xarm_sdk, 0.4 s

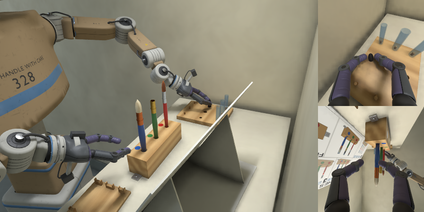R 401 -180 137, 68 61 -41, -67 74 0, 36, tips 0 -26 146, 0 26 147. L 654 252 43, 81 9 -58, 11 -99 0, 17, tips 0 16 146, 0 -18 147. Base. Camera 588 -657 509, -14 87 -47, 99 12 -7
right.set_servo_cartesian([401.4, -179.8, 136.8, 179.4, 65.9, -138.7])
right.set_gripper_position(240)
right.move_thumb(0.0, -26.1, 146.3)
right.move_index(0.0, 26.0, 146.6)
left.set_servo_cartesian([653.8, 252.1, 43.5, 179.9, -54.9, 6.3])
left.set_gripper_position(115)
left.move_thumb(0.0, 16.1, 146.3)
left.move_index(0.0, -17.6, 146.9)
base.move(0.0, 0.0, 0.0)

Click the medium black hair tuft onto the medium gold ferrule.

right.set_servo_cartesian([401.3, -179.9, 137.0, 179.4, 65.9, -138.6])
right.move_thumb(0.0, -26.1, 146.4)
right.move_index(0.0, 26.2, 146.6)
left.set_servo_cartesian([656.3, 252.2, 36.1, 179.8, -55.0, 6.2])
left.set_gripper_position(0)
left.move_thumb(0.0, 4.1, 142.6)
left.move_index(0.0, -0.1, 141.4)
